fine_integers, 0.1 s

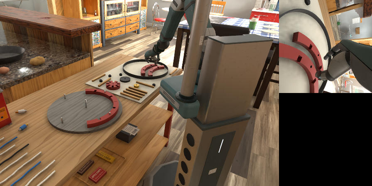R 599 20 87, 34 -41 -85, 78 63 0, 27, tips 15 18 125, 15 76 125, 6 44 74. Base. Camera -662 643 617, 80 -34 -49, -37 -93 5
59895,2026,8703,11307,23571,-3208,2711,1478,1770,12463,1492,7611,12548,629,4351,7418,0,0,0

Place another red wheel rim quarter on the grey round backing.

60846,815,6304,11321,23444,-3305,2706,1489,1755,12464,1470,7641,12537,625,4392,7352,1,0,-5
